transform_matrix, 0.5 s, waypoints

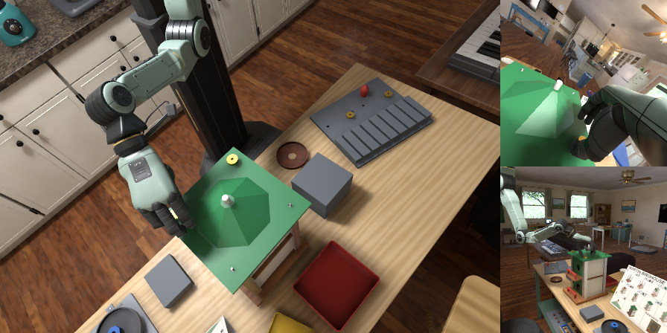R 430 -521 350, 22 -12 -97, 84 -48 25, 44, tips 19 21 149, 31 84 150, 8 84 150, -13 48 79. Base. Camera 771 -559 915, -43 31 -85, 78 60 -18
matrix: 0.495 0.840 0.222 0.430 0.869 -0.479 -0.122 -0.521 0.004 0.253 -0.967 0.350; gripper: 0.044; thumb: 0.019 0.021 0.149; index: 0.031 0.084 0.150; middle: 0.008 0.084 0.150; ring: -0.013 0.048 0.079
base: 0.000 0.000 0.000

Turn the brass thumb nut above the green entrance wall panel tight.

matrix: 0.495 0.839 0.227 0.446 0.869 -0.479 -0.125 -0.551 0.004 0.259 -0.966 0.350; gripper: 0.031; thumb: 0.020 0.032 0.148; ring: -0.013 0.048 0.080
base: 0.000 0.000 0.001
